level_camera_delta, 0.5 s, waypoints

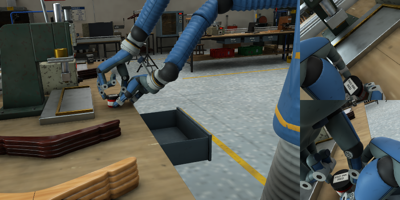R -172 358 1220, -77 63 -6, -7 0 100, 25, tips 28 42 198, 27 113 199, 11 73 101, -18 69 90. L -189 321 1221, 0 100 -1, 100 0 6, 32, tips 26 -36 198, 27 -118 200, 11 -70 106, -18 -66 94. Camera 563, -1 28 96, 100 5 0

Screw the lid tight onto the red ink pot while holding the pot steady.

R501500499500500500486t502529492i505470492m500499501r500499500 L502500501501562498503t500502500i500497500m500500501r500501500
